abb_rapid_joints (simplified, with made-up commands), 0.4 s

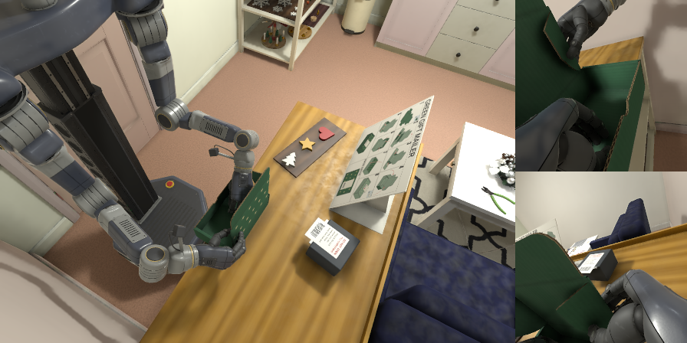R joints 0 16 14 81 59 -67 0, 548 -91 125, 2 88 -47, 100 -3 0, 13, tips 14 28 124, 21 55 125, 4 57 125, -13 56 122, -27 54 109. L joints -30 16 31 80 36 -79 -51, 456 22 17, -15 -26 -95, -61 78 -12, 10, tips 17 -36 123, 21 -63 125, 5 -60 123, -12 -61 119, -27 -67 110. Torso joints 612. Base. Camera 721 -342 933, -23 49 -84, 88 48 3
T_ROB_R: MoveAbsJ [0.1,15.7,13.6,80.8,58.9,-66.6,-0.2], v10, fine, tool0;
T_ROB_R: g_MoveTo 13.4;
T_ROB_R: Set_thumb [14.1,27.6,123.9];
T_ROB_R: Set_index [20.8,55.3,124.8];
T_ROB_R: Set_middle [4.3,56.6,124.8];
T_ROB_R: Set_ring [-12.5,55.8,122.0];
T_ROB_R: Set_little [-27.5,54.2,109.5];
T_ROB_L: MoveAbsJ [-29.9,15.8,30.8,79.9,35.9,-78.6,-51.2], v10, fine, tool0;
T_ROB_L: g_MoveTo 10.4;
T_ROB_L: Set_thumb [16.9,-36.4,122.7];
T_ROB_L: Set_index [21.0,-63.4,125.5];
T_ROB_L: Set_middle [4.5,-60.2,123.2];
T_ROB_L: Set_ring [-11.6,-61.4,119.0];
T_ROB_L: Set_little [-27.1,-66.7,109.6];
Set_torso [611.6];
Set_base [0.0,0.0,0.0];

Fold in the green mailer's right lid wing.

T_ROB_R: MoveAbsJ [-0.5,15.6,13.4,80.8,58.7,-65.3,0.6], v10, fine, tool0;
T_ROB_R: g_MoveTo 0.0;
T_ROB_R: Set_thumb [20.0,69.8,103.9];
T_ROB_R: Set_index [19.3,31.3,112.7];
T_ROB_R: Set_middle [4.7,41.8,118.5];
T_ROB_R: Set_ring [-11.4,46.5,118.6];
T_ROB_R: Set_little [-26.3,50.3,107.5];
T_ROB_L: MoveAbsJ [-29.7,15.7,30.9,77.7,35.6,-78.2,-51.7], v30, fine, tool0;
T_ROB_L: g_MoveTo 17.3;
T_ROB_L: Set_thumb [15.5,-30.8,124.3];
T_ROB_L: Set_index [20.9,-63.3,125.5];
T_ROB_L: Set_middle [4.3,-63.6,125.2];
T_ROB_L: Set_ring [-12.5,-64.9,121.4];
T_ROB_L: Set_little [-27.9,-66.1,109.6];
Set_torso [610.6];
Set_base [0.0,-0.2,0.0];
